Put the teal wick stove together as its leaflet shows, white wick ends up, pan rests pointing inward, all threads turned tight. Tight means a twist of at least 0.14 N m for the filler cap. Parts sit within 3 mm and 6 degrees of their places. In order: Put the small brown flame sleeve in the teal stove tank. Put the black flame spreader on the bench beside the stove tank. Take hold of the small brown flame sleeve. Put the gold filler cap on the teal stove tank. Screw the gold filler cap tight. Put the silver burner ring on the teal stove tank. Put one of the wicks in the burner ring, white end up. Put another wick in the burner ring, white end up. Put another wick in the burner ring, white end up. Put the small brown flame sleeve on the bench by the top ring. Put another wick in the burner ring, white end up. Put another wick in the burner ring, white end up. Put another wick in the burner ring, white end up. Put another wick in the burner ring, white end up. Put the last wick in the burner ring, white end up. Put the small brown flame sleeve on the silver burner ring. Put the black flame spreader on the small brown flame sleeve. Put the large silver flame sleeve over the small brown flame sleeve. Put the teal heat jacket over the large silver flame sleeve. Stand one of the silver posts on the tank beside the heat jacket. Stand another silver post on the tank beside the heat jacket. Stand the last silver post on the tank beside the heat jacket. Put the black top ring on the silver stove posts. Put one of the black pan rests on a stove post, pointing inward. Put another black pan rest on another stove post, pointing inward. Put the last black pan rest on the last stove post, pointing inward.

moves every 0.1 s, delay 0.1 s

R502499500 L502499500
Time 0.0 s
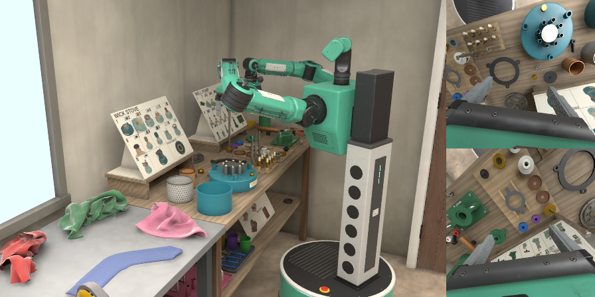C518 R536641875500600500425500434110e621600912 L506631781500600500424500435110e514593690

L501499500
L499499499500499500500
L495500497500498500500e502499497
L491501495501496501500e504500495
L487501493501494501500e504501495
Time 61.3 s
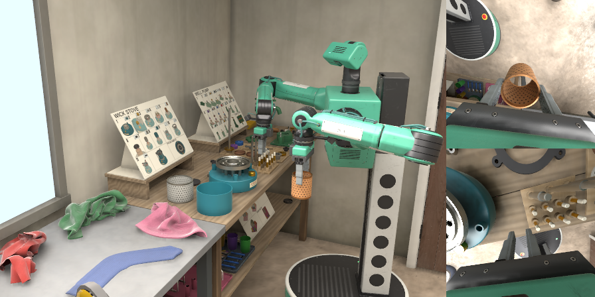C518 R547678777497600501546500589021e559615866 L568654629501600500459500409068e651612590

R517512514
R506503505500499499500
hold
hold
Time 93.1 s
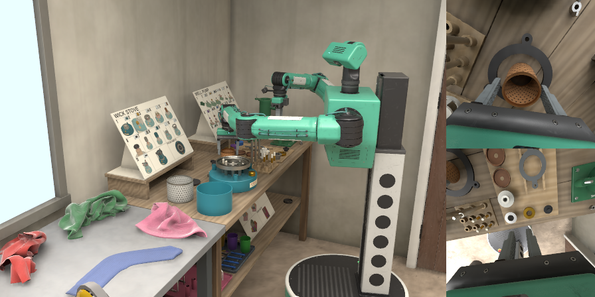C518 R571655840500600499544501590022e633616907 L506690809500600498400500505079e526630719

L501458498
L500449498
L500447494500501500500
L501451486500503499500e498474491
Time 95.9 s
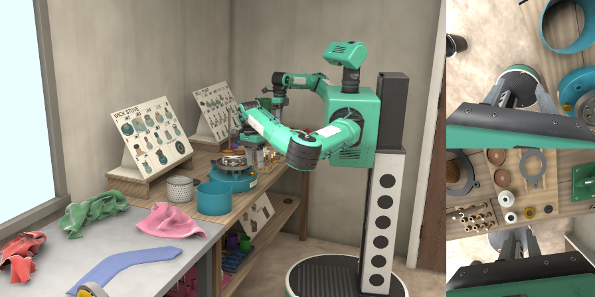C518 R571655839500600499544501590022e633616907 L533661678512599493449512585058e564620602

L526511451500512497496
L528515453501513497500
L529522458501514497496
L530530465501514497500
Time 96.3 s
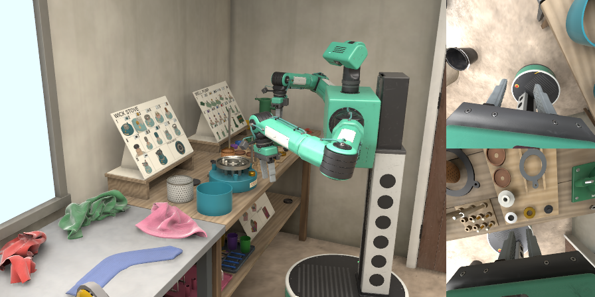C518 R571655839500600499544501590022e633616907 L545667657515599492467513594050e589623589

L530537474501515497497
L529543483501515496500
L527547493501514497497
L524549501502513497500
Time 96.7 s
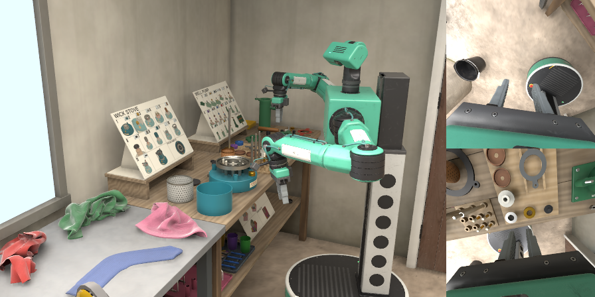C518 R572655839500600499544501590022e633616907 L557685647518598490489512599044e609623585

L521549507502513497497
L520550512502512498500
L519550515502511498500
R501499500 L519549515502511497500
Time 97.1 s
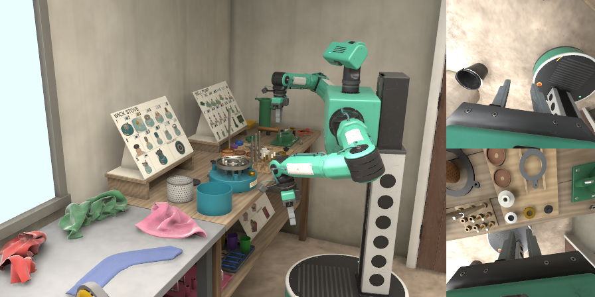C518 R571655839500600499544501590022e633616907 L566707651520597489509510599041e607623585

L519550514502511497496
L519550514502511498500e465518509
L519549515502511498497e463521513
L518549515502511498500
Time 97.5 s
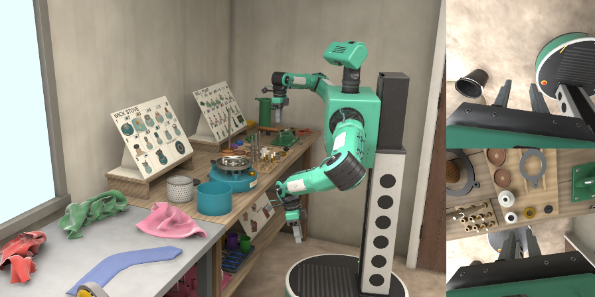C518 R571655839500600499544501590022e633616907 L574730657522597487526507596034e593630588

L519550516501510496500
L517548518501509496500
L515548521501508496497
L514547523500506495500
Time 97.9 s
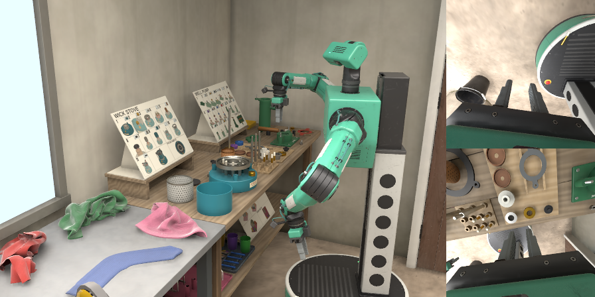C518 R571655839500600499544501590022e633616907 L582752665526595485540503592031e577644596

L512546526499505494500
L511545529498504493500
L509544531497503493500
L507543532496502492500
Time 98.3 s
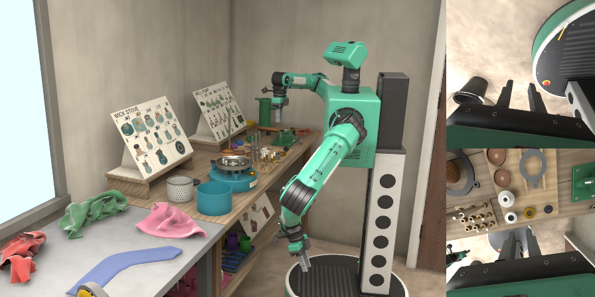C518 R571655839500600499544501590022e633616907 L587773677535592481547501588031e563663612

L506541534496501492497
L505540536496501492500
L505539535495500492500e492537555
L504540536495500491500e497536557
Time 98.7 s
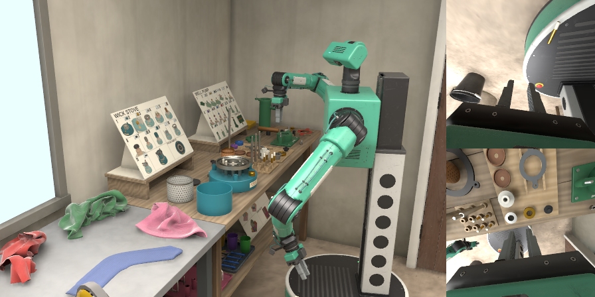C518 R571655839500600499544501590022e633616907 L589791692546585474548500587028e556682634

L503539535496500492500e504535556
L502539534496500493500
L498536528497500494500
L493532521498500496500
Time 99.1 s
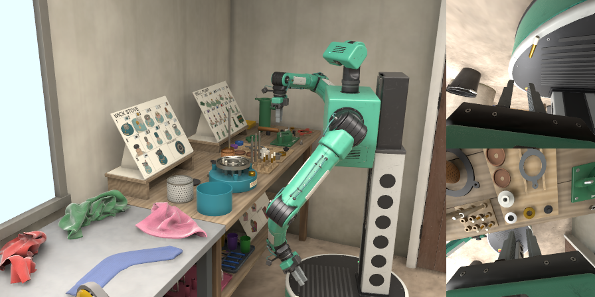C518 R571655840500600499544501590022e633616907 L590809707557576469548500588028e557697659

L488528514
L486525509
L488518505
L494508502
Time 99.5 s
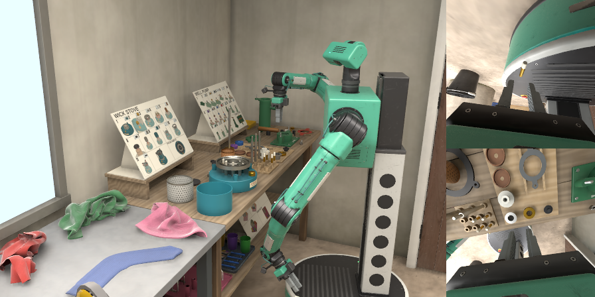C518 R571655840500600499544501590022e633616907 L585821713559574468548500588028e563705675

hold
L500500499
hold
hold
hold
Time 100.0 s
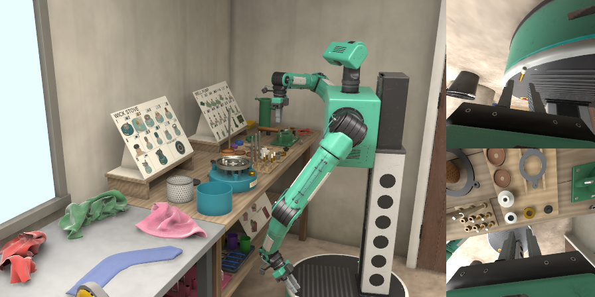C518 R571655840500600499544501590022e633616907 L584822714559574468548500588028e564706677

hold
L500500500
hold
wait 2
L502506500
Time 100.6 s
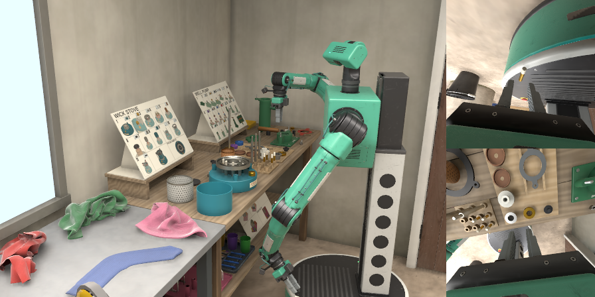C518 R571655840500600499544501590022e633616907 L584822714559574468548500588028e564706677

L504512500
L505513500500501500500
L503512500
L502510500500500500500
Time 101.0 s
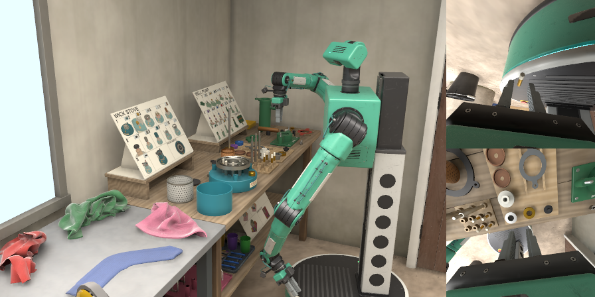C518 R571655840500600499544501590022e633616907 L586827714559574467549500587028e567709681

L500506500
L500503499500500500500
hold
hold
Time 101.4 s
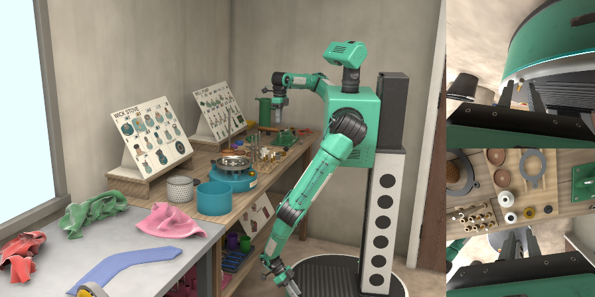C518 R571655840500600499544501590022e633616907 L586830713559574467548500587028e570710684

L500499500
L500499500500500500496
hold
L500500500500500500496
hold
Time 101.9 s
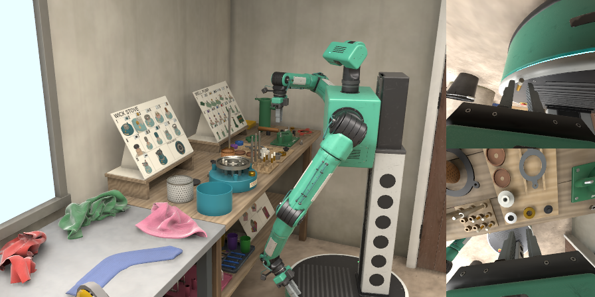C518 R571655840500600499544501590022e633616907 L586829714559574467549500587024e570710685

L501499500500500500496
hold
L500500499500500500496
hold
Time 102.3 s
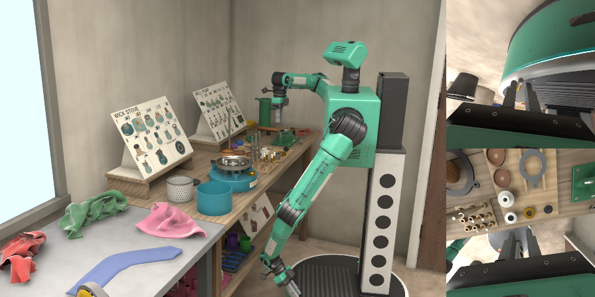C518 R571655840500600499544501590022e633616907 L586829714559574467549500587017e570711685

L500499500500500500497
hold
L500499499500500501497
L501500499
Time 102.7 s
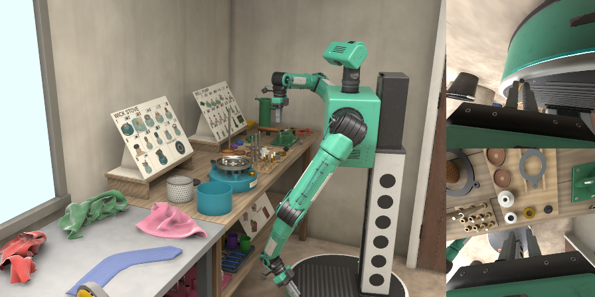C518 R571655840500600499544501590022e633616907 L586829714559573467549500587010e570711685

hold
hold
hold
L500495500
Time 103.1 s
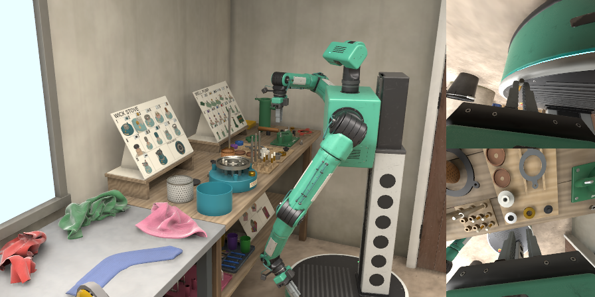C518 R571655840500600499544501590022e633616907 L586830714559574467549501587009e570710685

L501491499
L503489498e490494489
L505488497e490493488
L507487496e491494486
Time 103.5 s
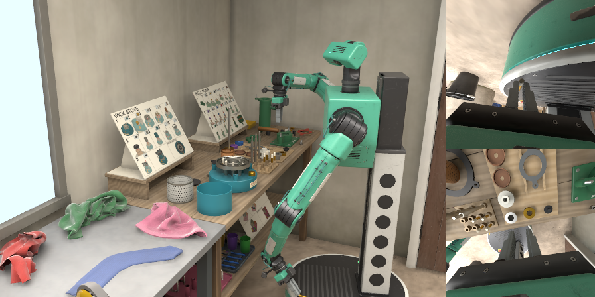C518 R571655839500600499544501590022e633616907 L587826713558574467549501587009e567709681

L509488495
L506492497
hold
L500500499500500499500
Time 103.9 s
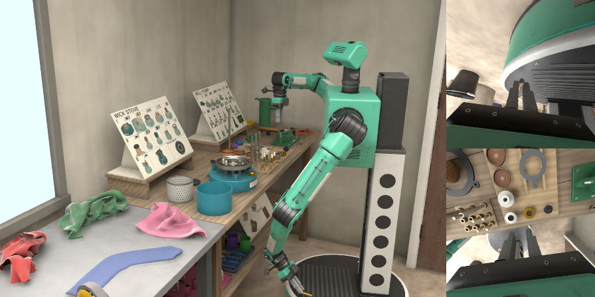C518 R571655839500600499544501590022e633616907 L589822712558574467549501587009e564707675

L500500500
hold
hold
hold
L499485488501499503500
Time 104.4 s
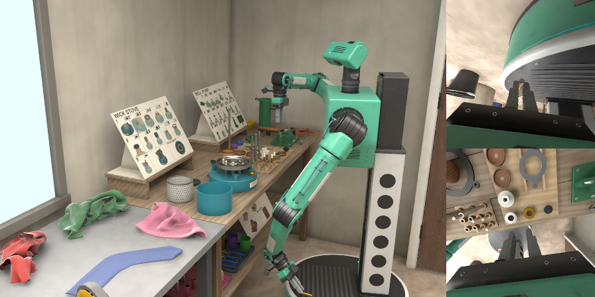C518 R571655840500600499544501590022e633616907 L589822712559574467549500587009e564707676

L497471477502498506500
L496462469503498507500
L496458468503498507500e482466445
L495457467503497508500e486463446
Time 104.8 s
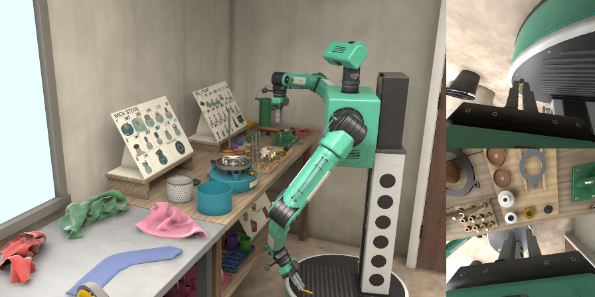C518 R571655839500600499544501590022e633616907 L588812704554579470547502588009e558699659

L496456466503497508500
L496456465503497507500
L496456466502497507500
L495456467502497508500
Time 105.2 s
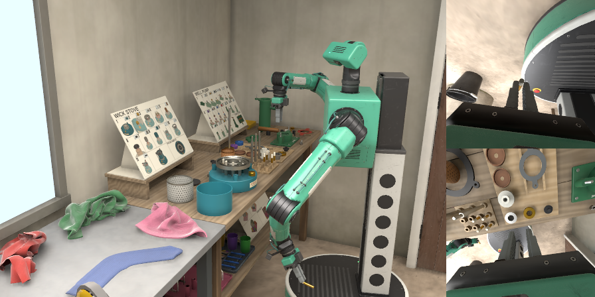C518 R571655839500600499544501590022e633616907 L586793690545586475543503590009e555682636

L494456468503497508500
L493455470503497507500
L492453471503497506500
L490452473502497506500
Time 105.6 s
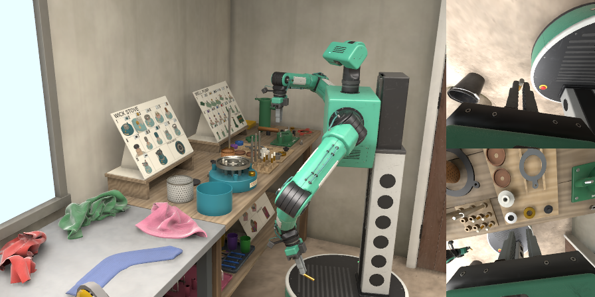C518 R571655839500600499544501590022e633616907 L583774676535592481539505592009e561665615

L488452475502497507500
L486451478503497506500
L485450480503497506500
L483450482502498505500
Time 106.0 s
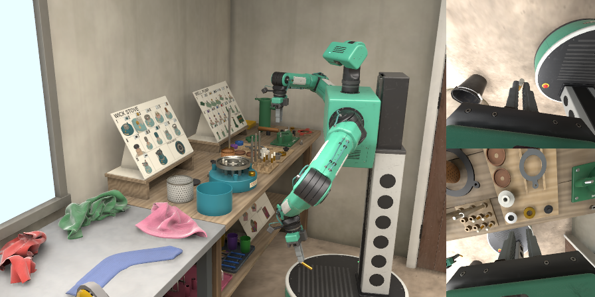C518 R571655839500600499544501590022e633616907 L578753665526595486534504594009e574646598

L482450484502498505500
L481449485502498505500
L481448486502497505500
L480449486502497505500
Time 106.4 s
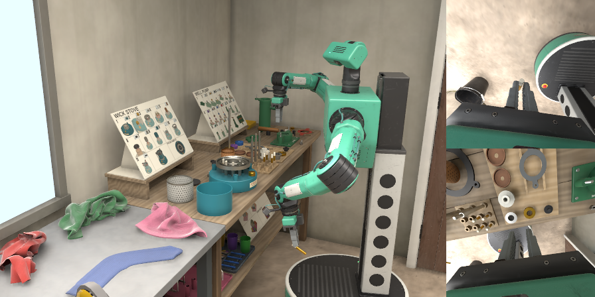C518 R571655839500600499544501590022e633616907 L570731658519598490531504595009e591632589

L480450486502498504500
L480449486502498504500
L480449487502498505500
L481449488502498505500e525498496
